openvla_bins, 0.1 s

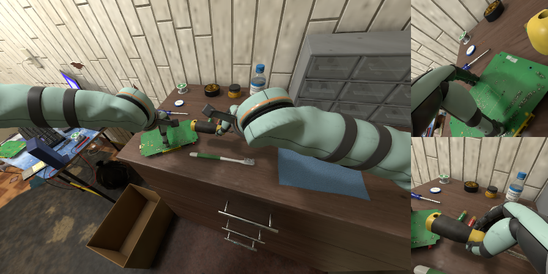R 41 -24 413, -42 44 79, 36 -72 59, 20, tips 13 22 104, 18 53 106, 4 55 105. L -125 -11 501, 13 66 74, 9 74 -67, 81, tips 14 7 103, 18 -89 104, 3 -90 105. Camera 369, -13 -67 -73

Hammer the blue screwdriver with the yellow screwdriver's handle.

128 128 128 128 128 128 16 128 128 128 128 128 128 128 128 128 124 118 127 131 131 131 228 127 122 129 128 131 128 128 131 128
